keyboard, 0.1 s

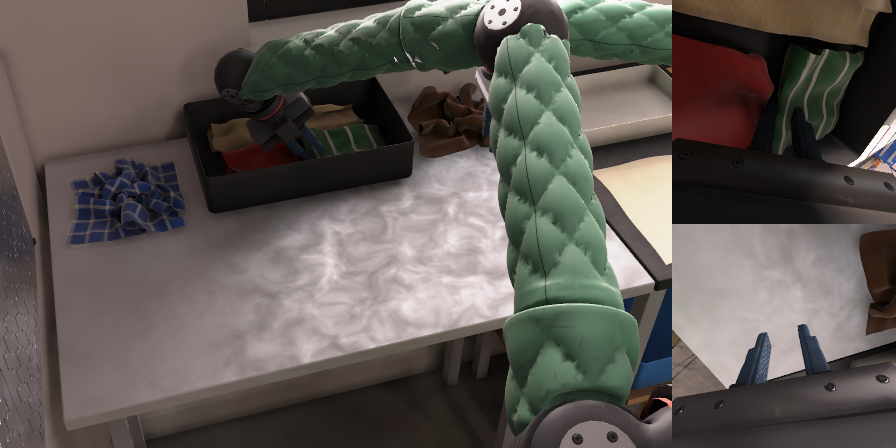R 252 800 1129, 1 100 0, -12 1 99, 33. L -45 908 1241, 53 83 16, 79 -56 24, 18. Camera 943, 0 66 75, 100 0 0

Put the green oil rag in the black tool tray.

L> a5 r8 s2 j2
